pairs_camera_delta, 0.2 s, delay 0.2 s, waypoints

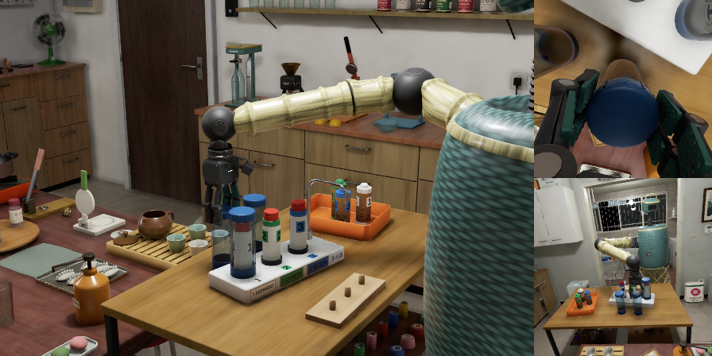R -112 91 1680, 1 96 29, -57 25 -79, 59. Base. Camera 1616, -1 -96 -29

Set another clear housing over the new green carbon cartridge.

position x=+0 y=-29 z=-9 rotation rx=+0.0 ry=+0.8 rz=+0.1 grip=-10 | base forward=+1 left=+0 turn_left=+0.0
